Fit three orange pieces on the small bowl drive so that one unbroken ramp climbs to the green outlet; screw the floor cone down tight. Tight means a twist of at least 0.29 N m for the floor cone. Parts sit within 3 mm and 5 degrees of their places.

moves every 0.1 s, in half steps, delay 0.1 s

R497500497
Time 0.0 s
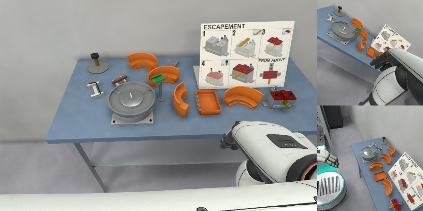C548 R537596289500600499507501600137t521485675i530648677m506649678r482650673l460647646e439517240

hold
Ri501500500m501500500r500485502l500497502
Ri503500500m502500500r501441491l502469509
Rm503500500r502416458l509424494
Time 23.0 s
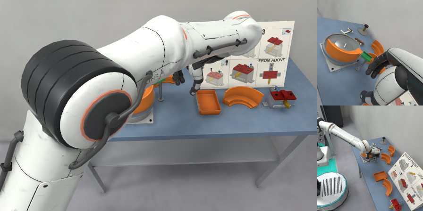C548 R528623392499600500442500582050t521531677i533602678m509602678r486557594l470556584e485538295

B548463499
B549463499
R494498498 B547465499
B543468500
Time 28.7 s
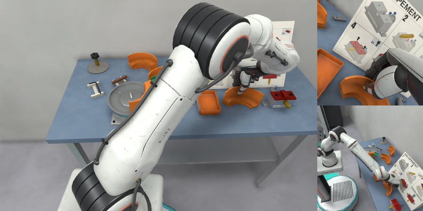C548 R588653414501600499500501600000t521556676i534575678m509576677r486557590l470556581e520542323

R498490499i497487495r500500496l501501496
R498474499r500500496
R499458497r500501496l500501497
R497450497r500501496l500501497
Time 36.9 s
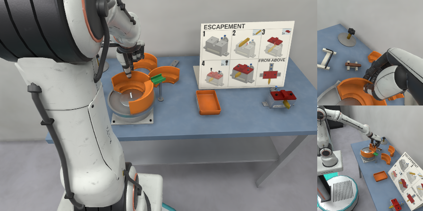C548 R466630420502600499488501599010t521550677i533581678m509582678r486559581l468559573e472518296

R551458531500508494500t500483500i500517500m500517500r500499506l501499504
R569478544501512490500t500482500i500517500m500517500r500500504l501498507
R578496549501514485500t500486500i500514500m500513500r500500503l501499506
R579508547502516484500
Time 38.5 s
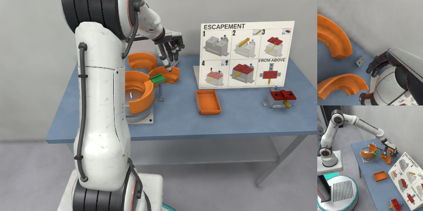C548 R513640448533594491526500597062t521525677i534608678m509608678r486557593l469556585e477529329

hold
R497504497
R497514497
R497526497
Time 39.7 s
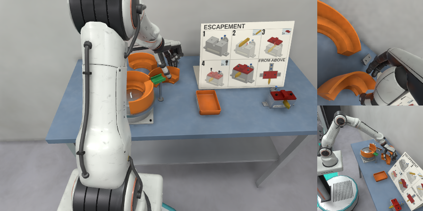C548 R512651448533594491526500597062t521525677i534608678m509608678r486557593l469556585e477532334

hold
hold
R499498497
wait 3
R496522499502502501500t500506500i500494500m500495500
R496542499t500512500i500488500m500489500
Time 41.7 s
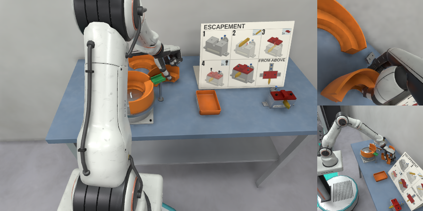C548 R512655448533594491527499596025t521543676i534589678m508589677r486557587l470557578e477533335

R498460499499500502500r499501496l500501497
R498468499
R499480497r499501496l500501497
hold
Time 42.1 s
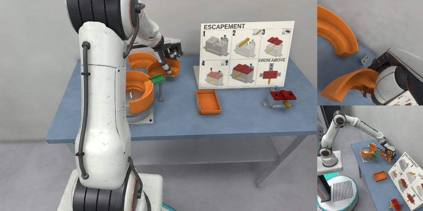C548 R512647448533594491527499596025t521543676i534589678m508589677r486558583l470558575e477531332

R497500497
Rr500502499l500501499
hold
hold
R497470497r500502499
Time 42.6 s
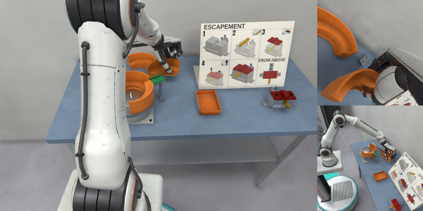C548 R512647448533594491527499596025t521543676i534589678m508589677r486560580l469559573e477531332

R494440498
R487418502499494502500
R473416505499488502500
R449420512499478502500
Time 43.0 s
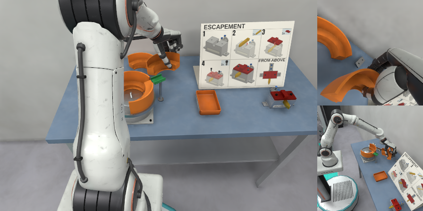C548 R511634448533594492524499597025t521543676i534589678m508589677r486561579l469560573e476527326

R428428512499468502500
R418440505499464504500
R420452491501462504500
R428462475501462504500
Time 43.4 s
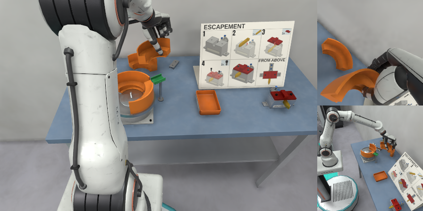C548 R496620451534594500501500600025t521543676i534589678m508589677r486561579l469560572e474523318

R434466459499462504500
R440476449498460506500
R446484443498460506500t504536487i496479493m500484494
R456490440498462506500
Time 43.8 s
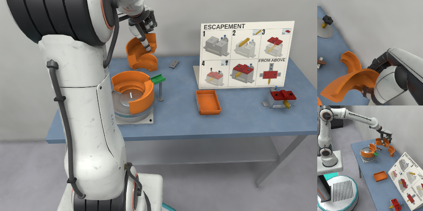C548 R482614442531594510471500596025t521543676i534589679m508589677r486561579l469560572e473519305

R456494438498462506500
R460498439498462506500
R462500440496462505500
R464500440496462505500
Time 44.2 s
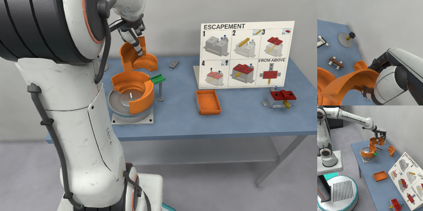C548 R473613430526595518445499583025t521542676i533588679m509589677r486561579l469560572e473517294

R464502440496460505500
R466504441495462502500
R465506443495462502500
R466506446495462502500
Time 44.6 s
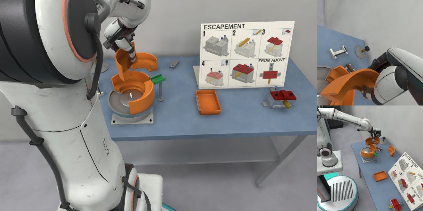C548 R466614418520595524423500564025t521542676i533588679m509589677r486561579l469560572e472517287

R468508446495462502500
R466506447495462502500
R465508449495460502500
R464510453493460502500
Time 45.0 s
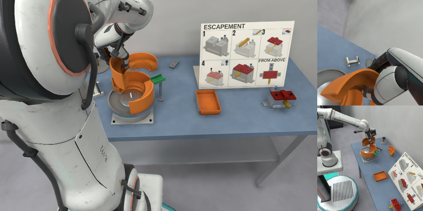C548 R458615407511595528408500538025t521542676i533588679m509589677r486561579l469560572e472517284

R463510455493462502500
R464512458494464500500
R465518460496466501500
R474536472496476501500
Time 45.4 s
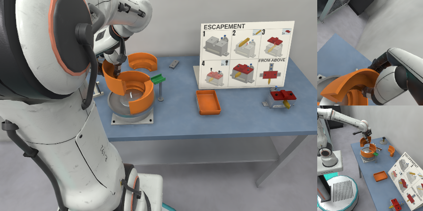C548 R450617398503596528401500511025t521542676i533588679m509589677r486561579l469560572e472517285

R483554481496486501500
R491566488496492501500
R496566494
R499560496
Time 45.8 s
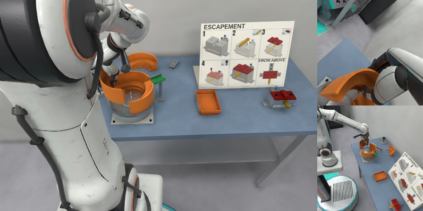C548 R447629395500596527400500500025t521542676i533588679m509589677r486561579l469560572e473517293

R499548497
R497526497
R497506497
hold
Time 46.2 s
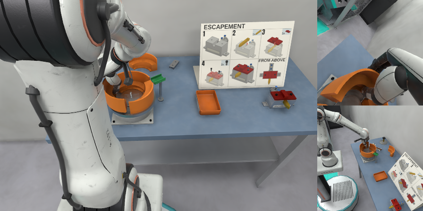C548 R447638395500596526400500500025t521542676i533588679m509589677r486561579l469560572e473518297

hold
R506502502
R513506507
R513508507499502497500
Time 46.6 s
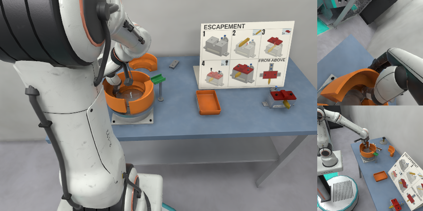C548 R448638395500596527400500500025t521542676i533588679m509589677r486561579l469560572e473518297

R507508505
R502508501
R499506497
R497506497
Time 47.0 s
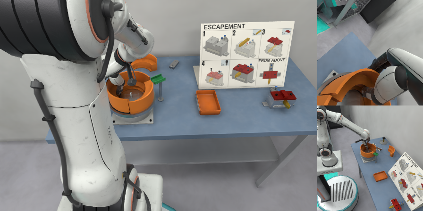C548 R450640397501596526400501501025t521542676i533588679m509589677r486561579l469560572e474518299

R497506497
R495506496
R493504495
R495506496
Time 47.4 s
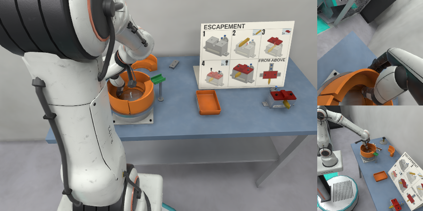C548 R450642396501596526400501501025t521542676i533588679m509589677r486561579l469560572e474518300

R499508497
hold
R499502497
hold
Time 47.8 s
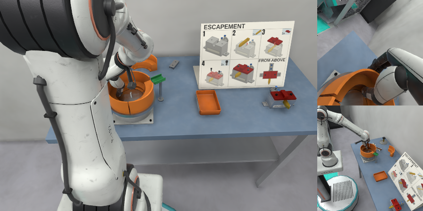C548 R450643396501596526400501501025t521542676i533588679m509589677r486561579l469560572e474518301

hold
R498502499500500500500t502519495i499489497m500492497
Rt501500500i500499500m500499500
Rt500499500i500501500m500501500
R499498497t500499500i499502500m500502500
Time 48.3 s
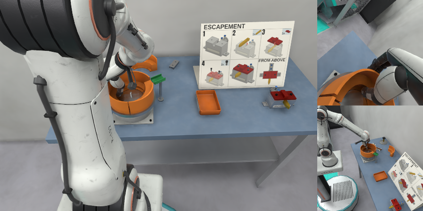C548 R450643396500596527400500501028t522541677i534589679m509589678r486561579l469560572e474518301

R499474497t500499500i499502500m500502500
R496444499t500498500i500502500m500502500
R496420501t500492500i500510499m500508500r500498505l501497503
R495416502498504499500t500488500i500513499m500513500l500498504
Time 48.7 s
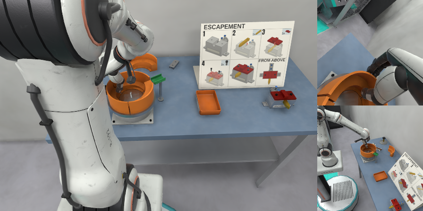C548 R450635396501596527400500501032t521539677i533592679m509592678r486561579l469560573e473518297

R487434519496516499500i500512499r500497510l501497508
R477454536496528501500i500506500r500499506l500500505
R471472547496534501500r499500505l501500503
R472484549496538501500r500500503l501500502
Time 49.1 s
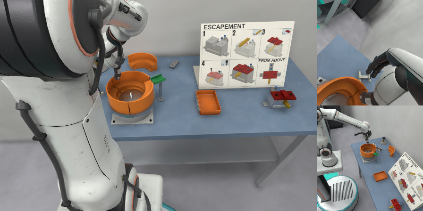C548 R447621404505597523402501520056t521528677i533606678m509605678r486558589l469557580e473517292

R472492548496538501500r500499504l500500502
R470494549497538503500r500500503l500500502
R470496549499538504500r500499502l500500502
R472496549499538502500
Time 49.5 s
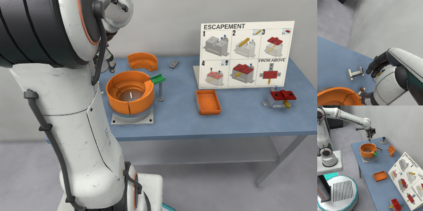C548 R441619414510598516412501547057t521527677i533606678m509605678r486558593l469557583e472518297

R472498549499538502500
R472498548501538503500l501499501
R472502549501538503500
R472504549499538502500
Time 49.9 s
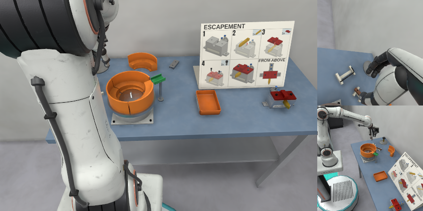C548 R436619425512599510429501570057t521527677i533606678m509605678r486557594l470556584e469519303

R471508551499540504500
R472510548501538504500
R472512548501538503500
R472512549501538503500
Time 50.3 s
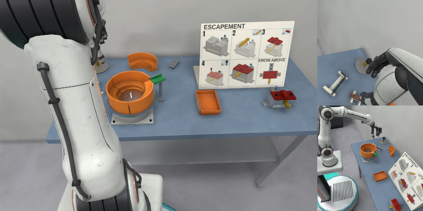C548 R431621437511599504453501588057t521527677i533606678m509605678r486557594l470555584e466522312

R472516549501538503500
R474518548501538503500
R474520548503538503500
R474522548503538503500
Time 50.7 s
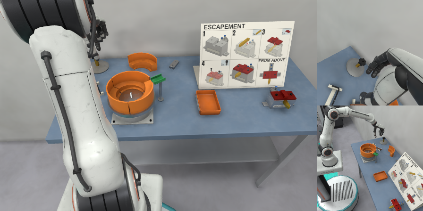C548 R426624447509600501477501597057t521527677i533606678m509605678r486557594l470555584e462525320

R472524548501538503500
R474526548504538501500
R475526546504538501500
R475528546503536503500
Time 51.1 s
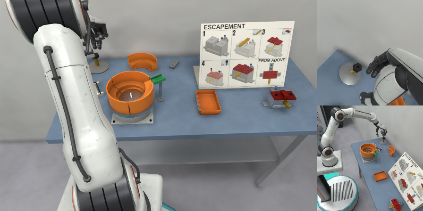C548 R420629459505600499510501600057t521527677i533606678m509605678r486557594l470555584e454534333

R472530548503538503500
R475532546503538503500
R476530544503536503500
R478528539504532501500
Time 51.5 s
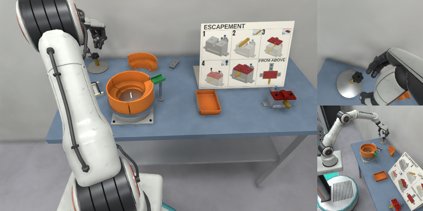C548 R415635470501600499538501593057t521527677i533606678m509605678r486557594l470555584e446546345

R483524530502524501500
R486518521502518501500
R492510510
R494504500503502499500
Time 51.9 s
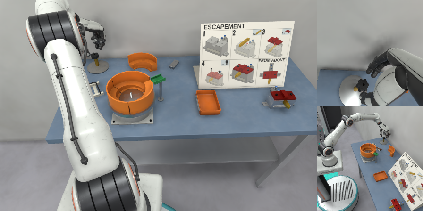C548 R412639475500600499550501586057t521527677i533606678m509605678r486557594l470555584e442555351

hold
hold
R499516497
R499530497
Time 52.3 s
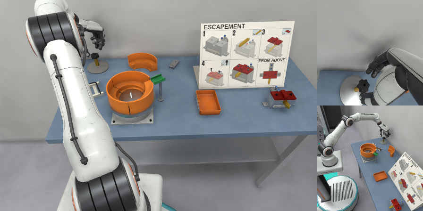C548 R412639476500600500550499586057t521527677i533606678m509605678r486557594l470555584e441555351

R499538496500498500500
R499532496
R499518496
R499506497
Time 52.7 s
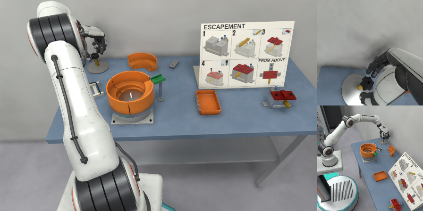C548 R412646475500600500550500587057t521527677i533606678m509605678r486557594l470555584e441557352

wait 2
Rt500504500i500497500m500497500
Rt500509500i500491500m500492500
Rt500513500i500487500m500488500
R499500497500502500500t500512500i500487500m500488500
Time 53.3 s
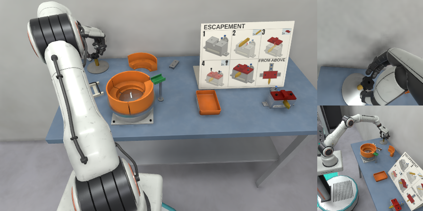C548 R412646475500600500550500587042t521535677i533597678m509597678r486557594l470555584e441557352

Rt500499500i500487500m500488500
Rt500506498i500497499m500499499
R499502497500498500500t502521494i499493497m499495497r500501497l500501497
R497498497t503537488i498489495m499491494r500500496l501500496
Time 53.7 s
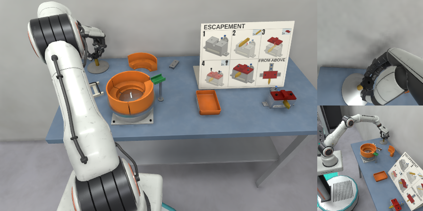C548 R412646475500600500550500587033t521537676i534591678m509591677r486557593l470556584e441557352

R499482497i498486495m499488495r500500496l501501496
R497466497t502526492r500500496l501501496
R497454497t503528491i497482494m500485494r500500496
R497450497t503532489i497481494m500484493r500501496l500501497
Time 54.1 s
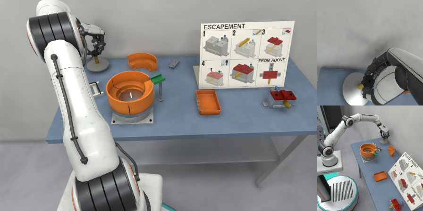C548 R412641475500600500550500587030t522541676i534592678m508592677r486557587l470557578e442555351

R498456499t503535488i497481494m500483493r500501496l500501497
R498466499r500501496l500501497
R499484497r499501496l500501497
Rr499501497l500501497
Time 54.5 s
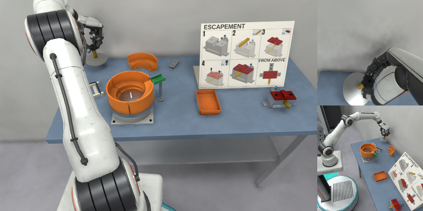C548 R412634475500600500550500587030t522541676i534592678m509591677r486558583l470558575e442554350

hold
Ri497481494r500502498
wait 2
R497472497
R500444494502498501500
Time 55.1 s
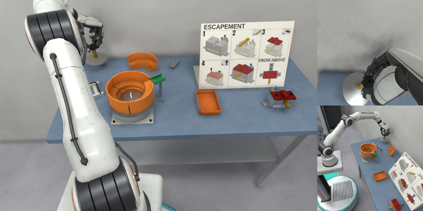C548 R412633475500600500550500587030t522541676i534592678m509591677r486560580l469559572e442553350

R508424484502492501500
R520426469500484500500
R531436454500474500500
R542450441498466499500
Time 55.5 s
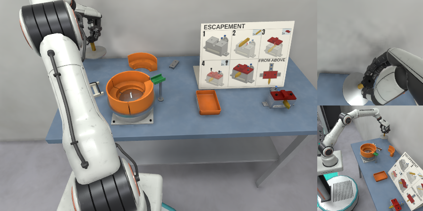C548 R415618471500600501541499591030t522541676i534592678m509591677r486560580l469559572e448541341

R546462436498464499500
R544464435500464500500
R544466435499464502500
R546468436497464501500
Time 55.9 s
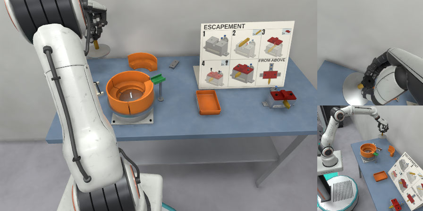C548 R425610457500600501515499599030t522541676i534592678m509591677r486560580l469559572e459527324

R546470436497464501500
R546472436497462501500
R544476435497462501500
R544480437497464501500
